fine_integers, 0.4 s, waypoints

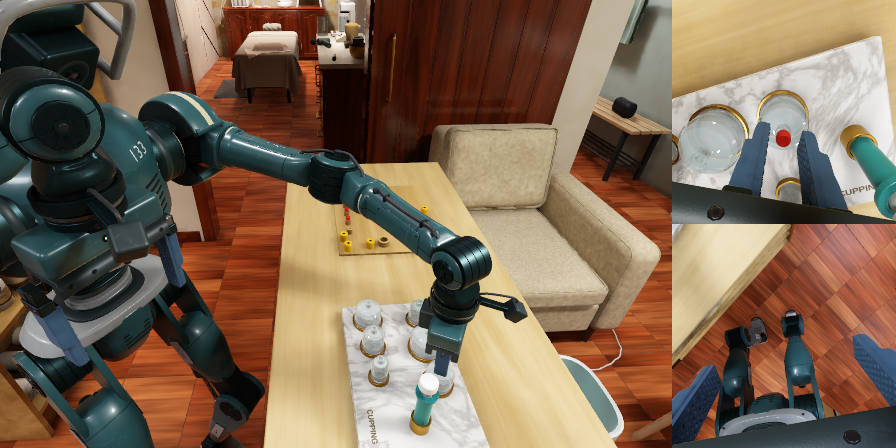R 342 -142 330, 0 0 -100, 0 -100 0, 110. L 633 147 90, 4 2 -100, 6 -100 -2, 24. Base. Camera 667 -290 637, -39 72 -57, 88 48 0
34156,-14173,33032,-31390,19,-2,11000,63330,14741,8989,-31192,-914,-679,2446,0,0,0

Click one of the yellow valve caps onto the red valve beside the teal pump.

34131,-14175,33066,-31390,18,-12,11000,63229,14810,9858,-31198,-923,-695,2446,-7,6,1
